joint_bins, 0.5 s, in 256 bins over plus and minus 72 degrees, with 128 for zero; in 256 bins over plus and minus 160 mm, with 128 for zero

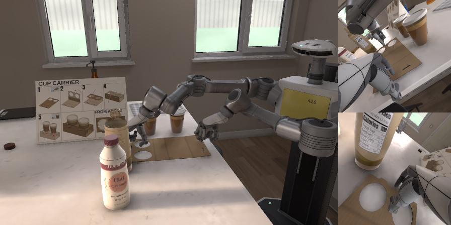R joints 85 51 -76 68 67 -72 67, 850 -325 21, -5 7 -100, 89 -45 -7, 16, tips 16 28 122, 18 73 123, 7 47 81, -11 43 71. L joints 89 22 -74 111 49 -81 84, 564 -186 19, 5 -6 -100, -89 45 -7, 16, tips 16 -28 122, 17 -74 123, 7 -47 80, -11 -44 71. Torso joints 586. Base. Camera 1289 545 540, -54 -76 -35, -81 58 -1

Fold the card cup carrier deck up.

129 126 129 123 131 127 124 40 128 128 128 128 129 128 128 128 128 128 128 128 127 129 127 130 125 127 130 39 128 128 128 128 128 128 128 128 128 128 128 128 128 128 128 128
